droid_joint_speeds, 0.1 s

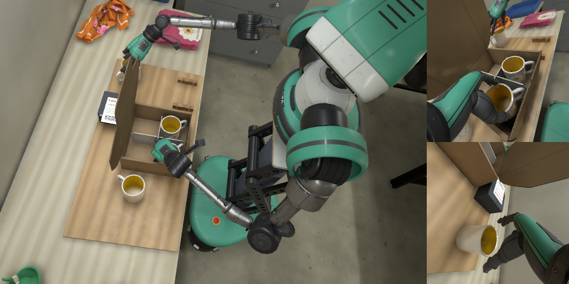R joints 41 35 -37 52 87 -47 -100, 623 -301 129, 48 -13 -87, 26 96 0, 96, tips 15 -12 123, 24 106 124, 7 106 126, -10 40 66, -21 39 59. L joints 8 30 -30 103 50 -59 -8, 396 68 115, -17 -22 -96, -76 65 -1, 72, tips 15 -5 125, 23 -94 128, 6 -91 125, -10 -43 56, -22 -41 51. Torso joints 429. Base. Camera 394 569 1242, -12 -45 -88, -98 -11 19

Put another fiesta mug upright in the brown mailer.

[0.00, 0.00, 0.00, -0.01, 0.00, 0.00, 0.00, 0.00, 0.000, 0.000, 0.000, 0.000, 0.000, 0.000, 0.000, 0.000, 0.000, 0.000, 0.000, 0.000, 0.000, 0.000, 0.000, 0.00, -0.04, -0.03, -0.07, -0.02, 0.05, -0.03, 0.40, 0.000, 0.000, 0.000, 0.000, 0.000, 0.000, 0.000, 0.000, 0.000, 0.000, 0.000, 0.000, 0.000, 0.000, 0.000, 0.000, 0.000, 0.000, 0.00]
